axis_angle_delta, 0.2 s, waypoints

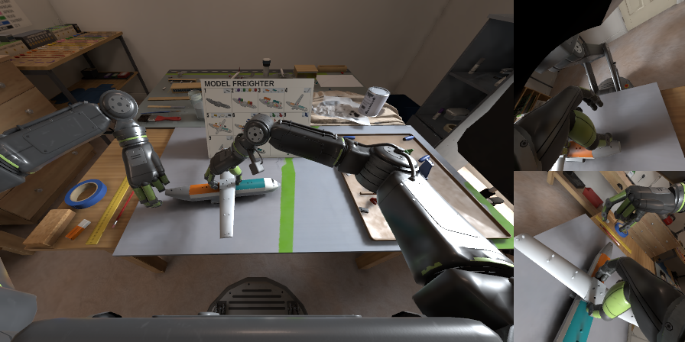R 434 100 85, 4 2 -100, -13 99 1, 55, tips 16 12 124, 24 83 125, 7 82 125, -10 41 59, -22 40 54. L 364 286 135, -1 1 -100, 90 43 0, 55, tips 15 -11 124, 23 -82 125, 6 -82 125, -10 -41 66, -22 -39 60. Base. Head 0 49. Camera 100 2 535, 65 0 -76, 0 -100 0

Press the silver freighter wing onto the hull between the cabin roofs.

right position: 0.0 -0.1 0.0; rotation: -0.05 1.00 0.00 0.3; gripper: 5.9; thumb: -0.1 -0.4 0.0; index: 0.0 0.1 0.0; middle: 0.0 0.1 0.0; ring: 0.0 0.0 0.2; little: 0.1 -0.1 0.4
left position: 0.0 0.0 0.0; gripper: 5.6; thumb: 0.0 0.1 0.0; index: 0.0 0.0 0.0; middle: 0.0 -0.1 0.0; ring: 0.0 0.0 0.0; little: 0.1 0.0 -0.1
base: 0.0 0.0 0.0
